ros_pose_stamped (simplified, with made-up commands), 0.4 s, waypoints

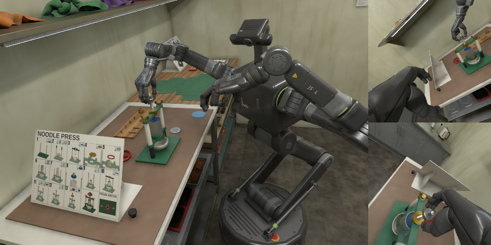R 513 -209 293, -1 -1 -100, 85 53 -1, 35, tips 15 22 125, 24 71 125, 6 72 126, -10 40 61, -21 40 56. L 440 235 384, 22 -20 -95, -71 64 -30, 66, tips 15 -6 124, 24 -87 125, 7 -88 125, -10 -41 66, -21 -39 60. Base. Camera 831 823 736, -36 -80 -48, -88 46 -10
right_pose: {position: {x: 0.5131, y: -0.2092, z: 0.2925}, orientation: {x: 0.484, y: 0.875, z: -0.007, w: 0.000}}
right_gripper: {position: 0.0349}
right_thumb: {thumb_x: 0.0151, thumb_y: 0.0216, thumb_z: 0.1249}
right_index: {index_x: 0.0240, index_y: 0.0713, index_z: 0.1254}
right_middle: {middle_x: 0.0063, middle_y: 0.0717, middle_z: 0.1255}
right_ring: {ring_x: -0.0096, ring_y: 0.0397, ring_z: 0.0613}
right_little: {little_x: -0.0213, little_y: 0.0402, little_z: 0.0557}
left_pose: {position: {x: 0.4403, y: 0.2350, z: 0.3844}, orientation: {x: -0.402, y: 0.903, z: -0.137, w: 0.061}}
left_gripper: {position: 0.0663}
left_thumb: {thumb_x: 0.0151, thumb_y: -0.0059, thumb_z: 0.1244}
left_index: {index_x: 0.0240, index_y: -0.0868, index_z: 0.1251}
left_middle: {middle_x: 0.0065, middle_y: -0.0877, middle_z: 0.1251}
left_ring: {ring_x: -0.0098, ring_y: -0.0407, ring_z: 0.0662}
left_little: {little_x: -0.0212, little_y: -0.0387, little_z: 0.0597}
base: {forward: 0.0000, left: 0.0000, turn_left: 0.000}

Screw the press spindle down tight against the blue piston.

right_pose: {position: {x: 0.5142, y: -0.2094, z: 0.2930}, orientation: {x: 0.074, y: 0.997, z: -0.001, w: 0.000}}
right_gripper: {position: 0.0267}
right_thumb: {thumb_x: 0.0153, thumb_y: 0.0290, thumb_z: 0.1248}
right_index: {index_x: 0.0240, index_y: 0.0664, index_z: 0.1254}
right_middle: {middle_x: 0.0063, middle_y: 0.0658, middle_z: 0.1256}
right_ring: {ring_x: -0.0096, ring_y: 0.0399, ring_z: 0.0653}
right_little: {little_x: -0.0215, little_y: 0.0392, little_z: 0.0601}
left_pose: {position: {x: 0.4404, y: 0.2350, z: 0.3843}, orientation: {x: -0.402, y: 0.903, z: -0.137, w: 0.061}}
left_thumb: {thumb_x: 0.0148, thumb_y: -0.0056, thumb_z: 0.1244}
left_index: {index_x: 0.0239, index_y: -0.0870, index_z: 0.1251}
left_middle: {middle_x: 0.0066, middle_y: -0.0875, middle_z: 0.1250}
left_little: {little_x: -0.0210, little_y: -0.0386, little_z: 0.0598}
